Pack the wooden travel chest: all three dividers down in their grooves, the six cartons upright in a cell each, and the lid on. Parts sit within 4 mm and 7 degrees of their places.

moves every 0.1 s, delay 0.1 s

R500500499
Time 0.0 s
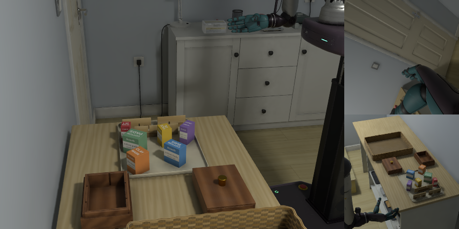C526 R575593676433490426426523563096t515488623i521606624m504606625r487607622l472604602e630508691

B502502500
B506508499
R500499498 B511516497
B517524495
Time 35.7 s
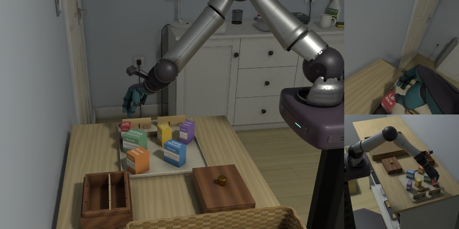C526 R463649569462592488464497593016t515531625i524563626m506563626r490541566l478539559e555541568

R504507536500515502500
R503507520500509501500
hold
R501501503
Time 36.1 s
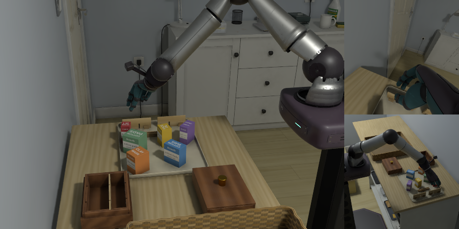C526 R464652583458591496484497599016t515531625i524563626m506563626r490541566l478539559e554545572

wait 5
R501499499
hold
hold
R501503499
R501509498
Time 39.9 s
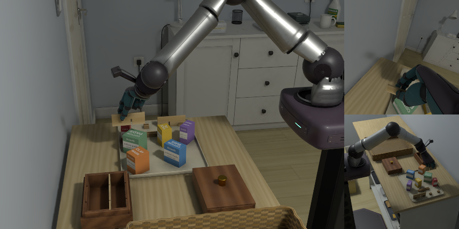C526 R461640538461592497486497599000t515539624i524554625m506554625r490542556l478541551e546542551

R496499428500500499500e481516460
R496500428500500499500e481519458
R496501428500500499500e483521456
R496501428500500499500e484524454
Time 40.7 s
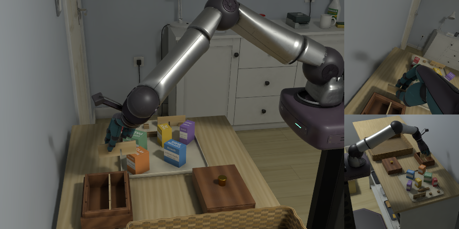C526 R458641491464593497486498599000t515539624i524554625m506554625r490542556l478541551e535554523

R494512433e496542443
R494517438e499546444
R495521451
R496521468500500500500
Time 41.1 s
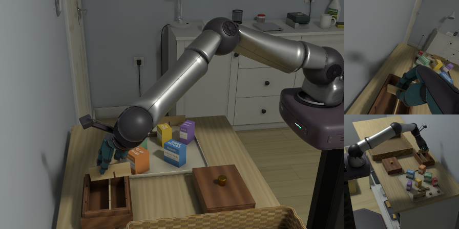C526 R456644470465594497486497599000t515539624i524554625m506554625r490542556l478541551e534567505

R497516485
R498509495
hold
hold
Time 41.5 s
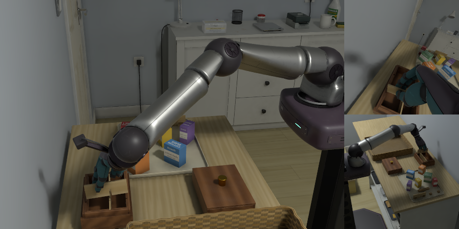C526 R454651460465594498486497599000t515539624i524554625m506554625r490542556l478541551e534576496

hold
R501499501
hold
hold
R501499502
R501499503
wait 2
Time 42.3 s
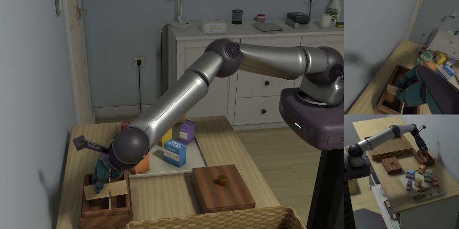C526 R454651459465594498486497599000t515539624i524554625m506554625r490542556l478541551e534576496

hold
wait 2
R501501501499500499500
R500502501499501498500
R499503502498501498500
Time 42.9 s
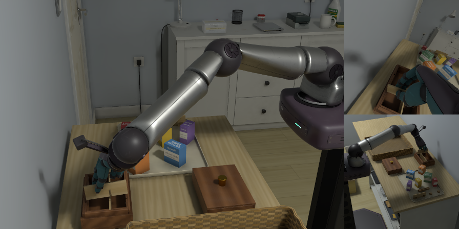C526 R454651460465594497486498599000t515539624i524554625m506554625r490542556l478541551e534576496

R499503502
R500504501499501499500
R500505501
R499504500
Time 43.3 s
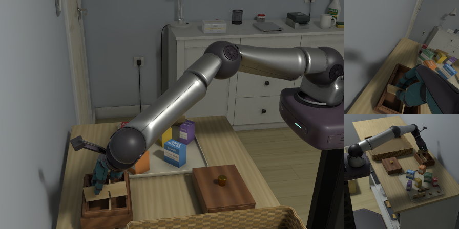C526 R453653460467594496487499599000t515539624i524554625m506554625r490542556l478541551e534578496

R499503501500500502500
R501503501499500505500
R504504502499500507500t502509497m500497499r500501499
R505505502498500507500
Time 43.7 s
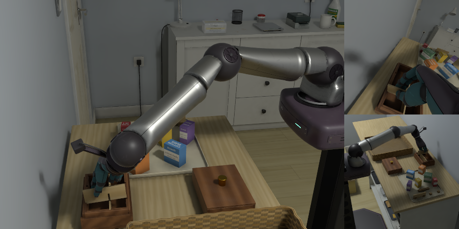C526 R453654460465593496488499599000t515539624i524554625m506554625r490542556l478541551e534579496

R504505502499500505500
R503503502499500503500
hold
hold
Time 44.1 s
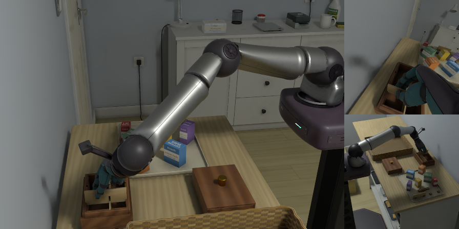C526 R454656460460591495488500599000t515539624i524554625m506555625r490543556l478541551e534577497

R501499501
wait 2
R501501501501500500500
R501503501
R500505501
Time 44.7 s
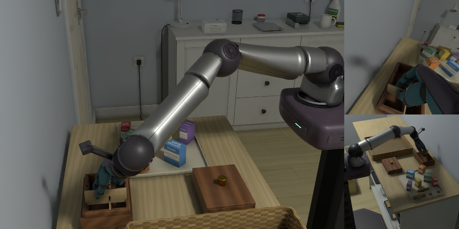C526 R454656460459591495488500599000t515539624i524554625m506555625r490543556l478541551e534577497

R500506501
R500507501
R501507501
R501507501
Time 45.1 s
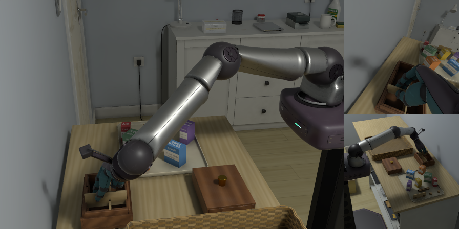C526 R454659460459591496488499599000t515539624i524554625m506555625r490543556l478541551e534578496

R501506501
R501506501
R501506501
R501507501
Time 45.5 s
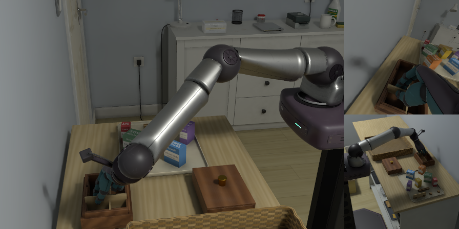C526 R454661460459591496488499599000t515539624i524554625m506555625r490543556l478541551e534580496

R501507501
R501507501
R501506501t501507498i499496499
R501506501t500503499i499498499m500499499
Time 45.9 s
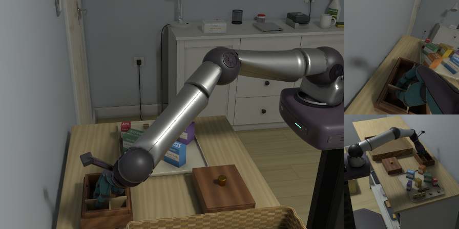C526 R454664460459591496488499599000t515539624i524554625m506555625r490543556l478541551e534581495

R501505501t500499500i500501500m500501500
Rt500497500i500503500m500503500
Rt500495500i500505500m500505500
Rt500494500i500506500m500506500r500499502l501498502
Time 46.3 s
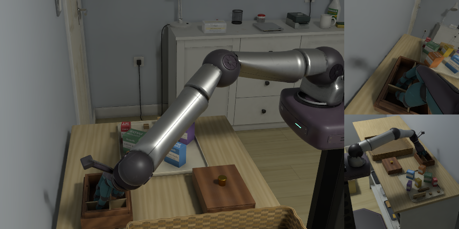C526 R454665460459591496488499599004t515537624i524556625m506557625r490543556l478541551e534583495

Rt500496500m500504500r500498506l501498506
Rr500499505
Rr500499503l500499503
R501496501r500500502l500500502
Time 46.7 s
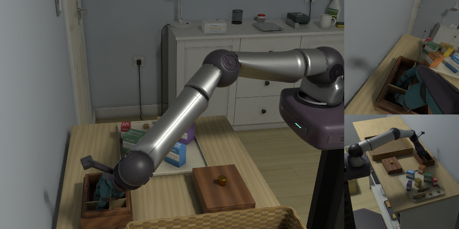C526 R454665460459591496488499599014t515532624i524561625m506562625r490541561l479539556e534583495

R501490501r500500502l500500502e498500503
R502482506500500499500t500499500i499501500m500501500r500500502e497491507
R506473515500500497500r500500502l500500502e496478517
R511469529501500497500t500499500r500500502
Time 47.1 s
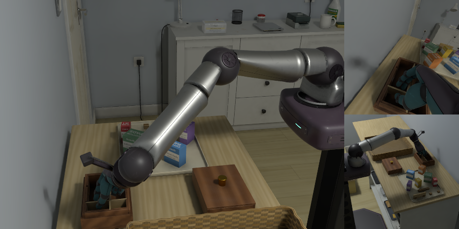C526 R454662460460592496488499599015t515532624i524562625m506562625r490541563l478539558e533582496

R518473544i500501500r500500502
R523480555501500501500
R526487562501500503500r500499501l501500500e503455551
R527491565501500504500e506459549
